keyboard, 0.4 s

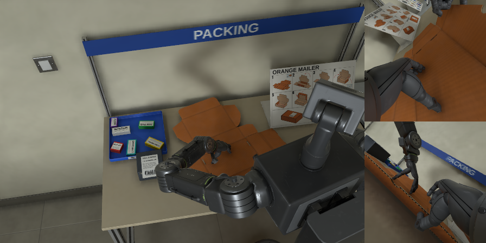R 271 1275 817, -41 76 50, -48 -65 59, 29, tips 13 10 91, 13 67 91, 5 37 63, -8 34 56, -18 33 50. L 119 1312 891, 1 100 3, -82 3 -57, 81, tips 12 12 103, 18 -89 104, 3 -89 105, -11 -90 102, -24 -88 86. Base. Camera 1327, -4 76 65, 100 5 0

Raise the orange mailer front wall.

R> a12 r16 w25 k1 l1 x3 thumb 0 1 -1 L> thumb 0 -1 1
